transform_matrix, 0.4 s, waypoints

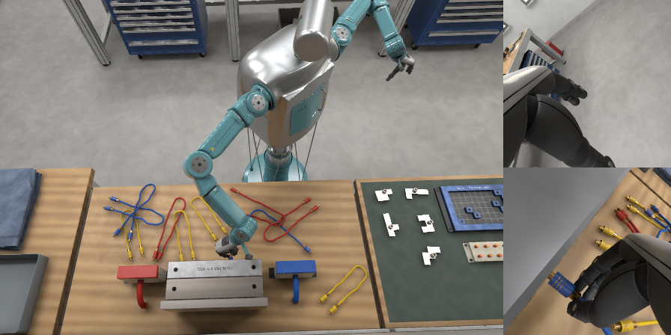R 308 -628 79, 19 3 -98, -65 -74 -15, 10, tips 15 30 124, 21 56 126, 4 54 125. L 269 500 239, 0 0 -100, -34 -94 0, 96, tips 15 12 123, 21 -106 124, 4 -106 125. Base. Camera 580 -735 1354, -35 31 -89, 69 73 -2
right matrix: 0.734 -0.650 0.194 0.308 -0.667 -0.744 0.032 -0.628 0.123 -0.153 -0.980 0.079; gripper: 0.010; thumb: 0.015 0.030 0.124; index: 0.021 0.056 0.126; middle: 0.004 0.054 0.125
left matrix: 0.939 -0.344 -0.004 0.269 -0.344 -0.939 0.002 0.500 -0.005 -0.001 -1.000 0.239; gripper: 0.096; thumb: 0.015 0.012 0.123; index: 0.021 -0.106 0.124; middle: 0.004 -0.106 0.125
base: 0.000 0.000 0.000

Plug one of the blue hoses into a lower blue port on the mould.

right matrix: 0.735 -0.650 0.194 0.309 -0.667 -0.744 0.033 -0.627 0.123 -0.154 -0.980 0.079; gripper: 0.000; thumb: 0.018 0.054 0.116; index: 0.019 0.039 0.119; middle: 0.005 0.047 0.121
